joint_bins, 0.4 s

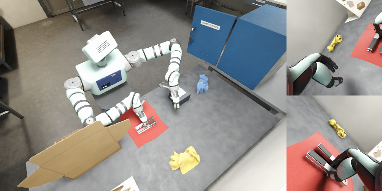R joints 96 24 -77 105 90 -121 147, 477 58 28, 0 0 -100, 99 -11 0, 12, tips 12 25 104, 17 48 105, 3 50 105. L joints 92 92 -75 120 95 -61 57, 523 271 112, 0 -1 -100, -96 29 0, 24, tips 12 -21 104, 18 -57 105, 4 -57 105. Torso joints 176. Base. Camera 884 -138 925, -54 28 -79, 54 84 -7

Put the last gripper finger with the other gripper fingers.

128 128 128 128 128 128 128 48 128 112 133 128 140 133 128 136 131 128 128 128 128 128 128 128 77 128 128 128 128 128 128 128 128 128 128 128 128 128
